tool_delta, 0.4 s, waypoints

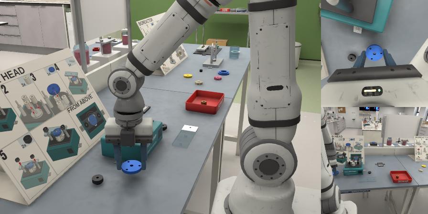R -77 443 669, 0 100 0, 100 0 -2, 51. Camera 484, 0 39 92, 100 1 0

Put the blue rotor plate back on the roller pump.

R542497397500500512490
